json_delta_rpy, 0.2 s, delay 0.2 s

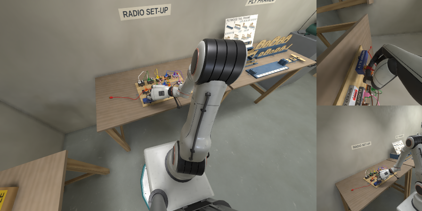R 585 34 55, 72 14 -68, -6 99 14, 1, tips 27 51 154, 26 82 156, 9 64 89, -15 61 80, -32 59 73. Base. Camera 12 138 715, 57 -14 -81, -25 -97 0

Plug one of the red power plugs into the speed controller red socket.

{"arm": {"position": {"x": 0.1, "y": 0.1, "z": -0.4}, "grip": 0.00}}
